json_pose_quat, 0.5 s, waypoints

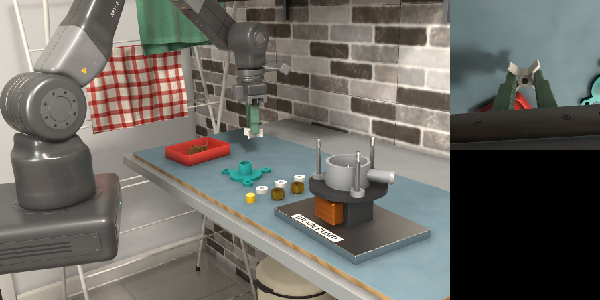R 506 268 83, 0 1 -100, 5 -100 -1, 23. Camera 257 -953 408, 13 95 -29, 99 -16 -6
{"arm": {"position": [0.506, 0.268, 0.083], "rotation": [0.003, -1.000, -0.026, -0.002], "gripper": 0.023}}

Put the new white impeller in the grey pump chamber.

{"arm": {"position": [0.531, 0.099, 0.146], "rotation": [0.001, -1.000, -0.025, 0.000], "gripper": 0.000}}
